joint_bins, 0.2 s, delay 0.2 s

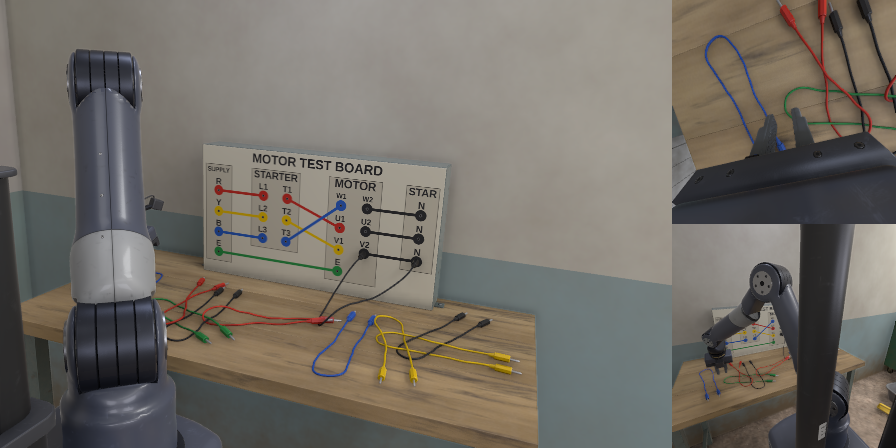R joints -41 35 86 -18 45 53, 482 299 75, 34 0 -94, -1 -100 0, 24. Torso joints 392. Base. Camera -459 -458 503, 92 30 -25, 32 -94 5

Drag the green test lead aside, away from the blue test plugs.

132 139 124 137 126 119 56 128 128 128 128
